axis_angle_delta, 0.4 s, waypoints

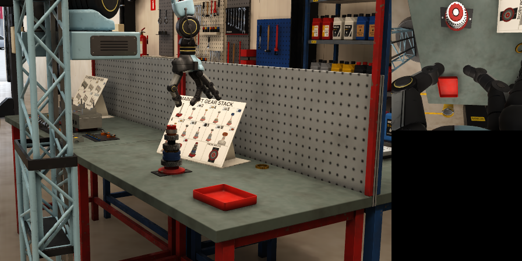R 473 214 303, 0 0 -100, 99 12 0, 37, tips 0 -38 175, 30 122 159, 0 23 175, -30 122 159. Camera -356 -1657 544, 41 89 -17, 91 -42 1

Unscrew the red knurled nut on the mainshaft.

position: -2.7 9.5 0.2; rotation: 0.00 -0.01 -1.00 19.9; gripper: 4.7; thumb: 0.0 0.0 0.1; index: 0.0 0.3 -0.3; middle: 0.0 1.1 0.3; ring: 0.0 0.3 -0.3
